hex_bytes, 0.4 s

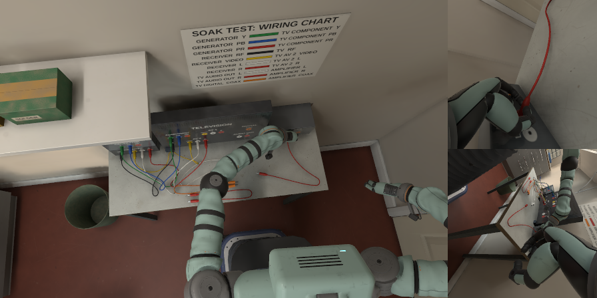R 561 1094 180, 7 91 40, -98 0 19, 8, tips 15 24 90, 15 54 92, 5 36 62. L 267 1185 399, -2 92 40, -100 0 -5, 1, tips 19 -30 90, 16 -49 91, 6 -38 53. Base. Camera 1218, 0 96 28, 100 0 0

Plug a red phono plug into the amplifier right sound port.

8038007FC800800800E578008008008008008008008008007DF8098168037EE80BFFF7FA7F67F97FF7FD818800800800800800800
